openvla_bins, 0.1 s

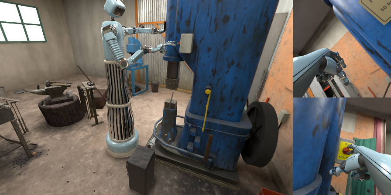R 211 -456 1342, 73 55 40, 63 -35 -69, 108, tips 41 68 127, 29 204 87, 6 199 112, -10 58 62, -22 57 57. L 317 -783 1672, 61 77 22, -78 51 37, 41, tips 16 -60 127, 26 -118 128, 7 -118 127, -10 -63 72, -21 -61 63. Camera 1481, 0 -91 -40

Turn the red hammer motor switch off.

135 128 125 128 128 128 255 128 128 128 128 128 128 128 128 128 128 128 128 128 128 128 128 128 128 128 128 128 96 128 128 128 128 128 128 128 128 128 128 128 128 128 128 128
